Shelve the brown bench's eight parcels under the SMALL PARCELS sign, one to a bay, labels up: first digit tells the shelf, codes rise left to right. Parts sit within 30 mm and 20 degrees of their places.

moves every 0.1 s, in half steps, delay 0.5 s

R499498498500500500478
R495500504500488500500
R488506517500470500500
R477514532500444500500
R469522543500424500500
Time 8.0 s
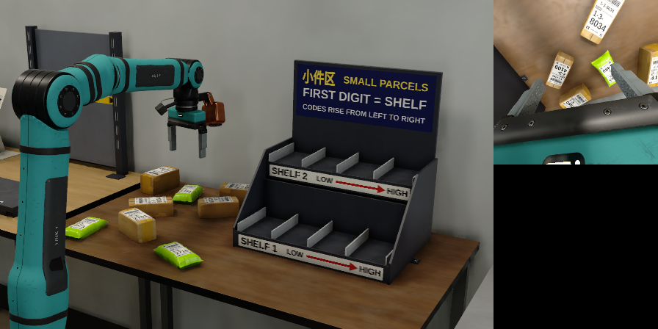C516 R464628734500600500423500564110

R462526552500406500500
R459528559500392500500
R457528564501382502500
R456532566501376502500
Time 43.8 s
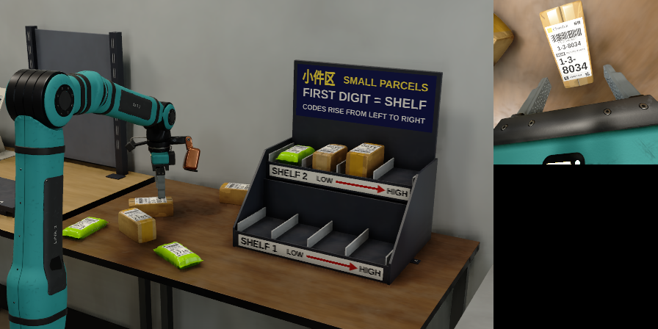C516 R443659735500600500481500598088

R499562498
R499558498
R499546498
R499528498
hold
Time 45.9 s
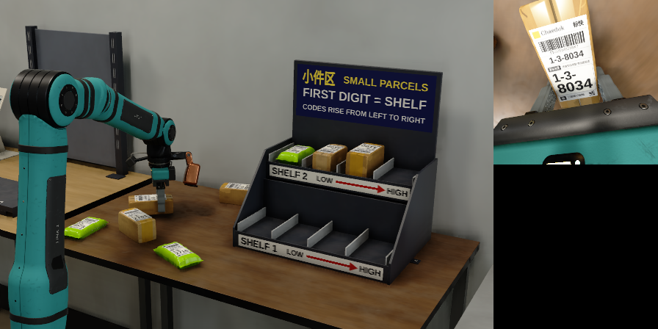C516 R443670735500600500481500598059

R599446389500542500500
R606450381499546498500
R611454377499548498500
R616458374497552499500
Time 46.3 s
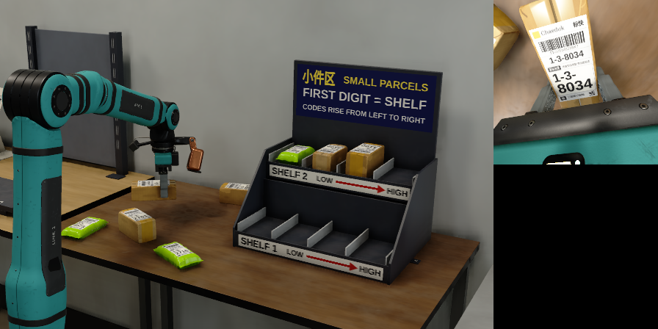C516 R448657729500600500488500599059

R620460373497552499500
R623462371497554499500
R624466373497554499500
R627470374499556498500
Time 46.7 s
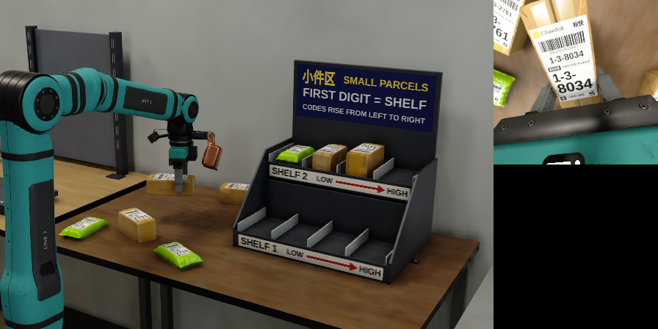C516 R464648712499600501512499599059

R630474377499558498500
R636480383499562498500
R640488388497564499500
R646500400497568499500
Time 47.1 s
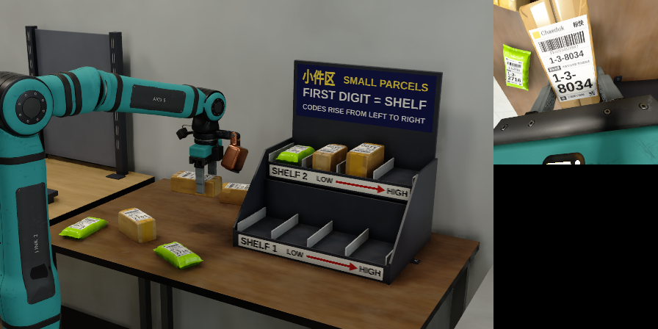C516 R483641691499600501541500591059

R652512409497570499500
R657522419497574499500
R658530428497574499500
R660534436497576499500
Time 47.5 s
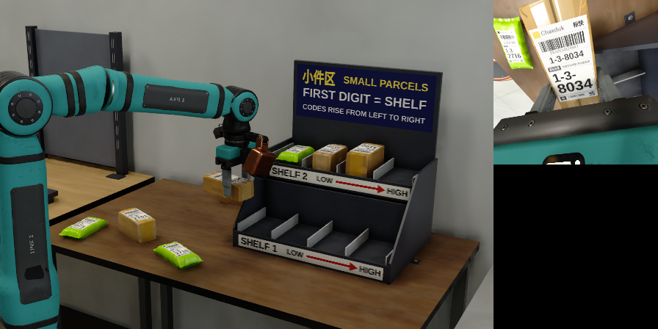C516 R505637671499600501569500573059

R658538441499576498500
R654540447499576498500
R648540454499572498500
R640538460499568498500
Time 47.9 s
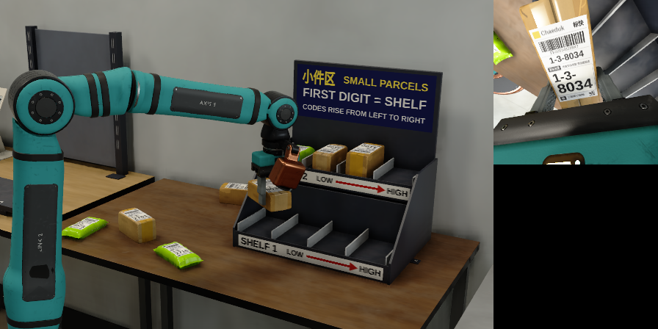C516 R529638655499600501592500540059

R630536467499562498500
R609532474499554498500
R588524482499542498500
R555514490499528498500
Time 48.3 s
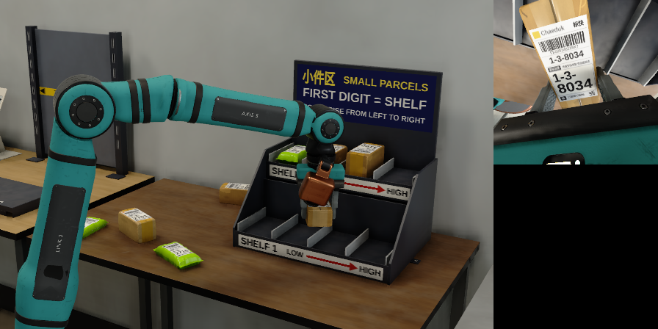C516 R556644645499600500600501497059

hold
hold
hold
hold
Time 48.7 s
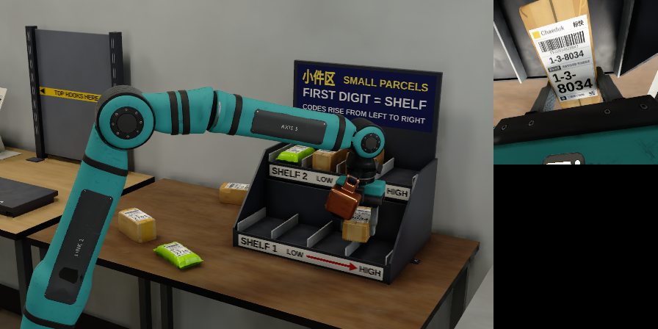C516 R578651638499600500592501460059

hold
hold
R496496502
R495496502
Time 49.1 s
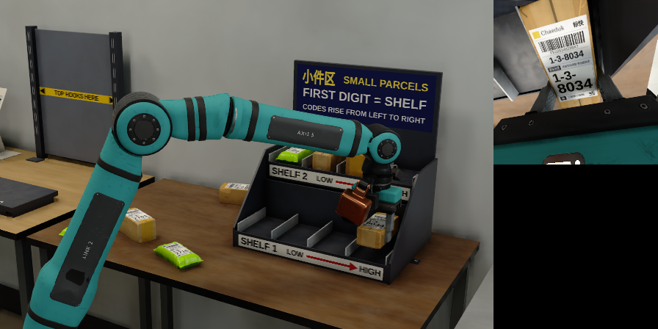C516 R586653637500600500586500449059

hold
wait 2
R497508499
R497522499
R497538499
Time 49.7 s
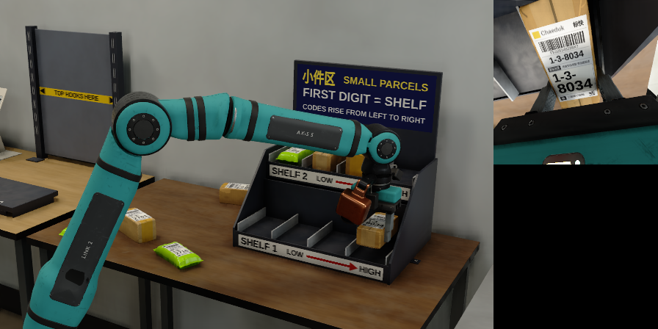C516 R585653637500600500586500450059

R497546499
R498540501502498499500
R497530499
R498514501
R497504499500500500500
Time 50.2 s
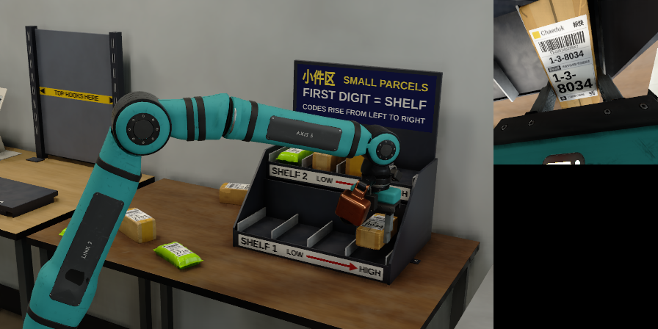C516 R585655637500600500586500450059

hold
hold
hold
R497496499500500500514
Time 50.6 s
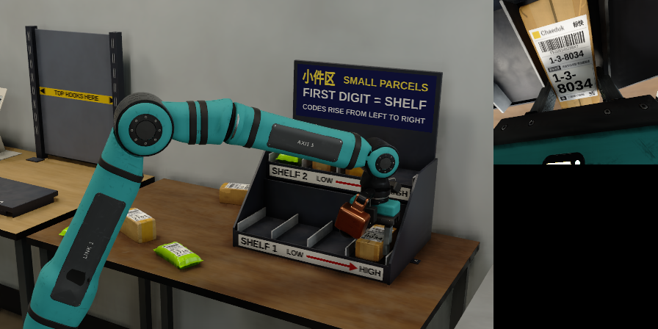C516 R585662638500600500587500450059

R497496499500500500507
hold
R498498501
R498490501
R498478501
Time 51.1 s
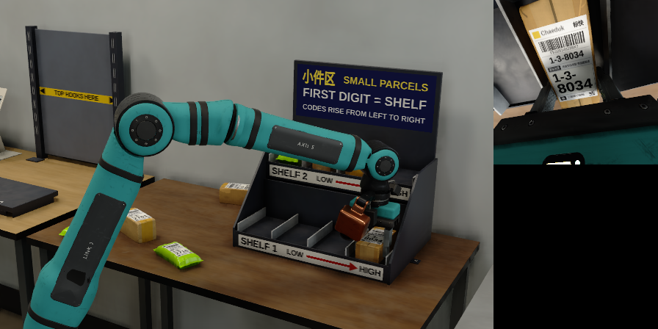C516 R585663637500600500587500450059

R497454499
R497432499
R485418507500490500500
R463414519500472500500
R427418538500446500520
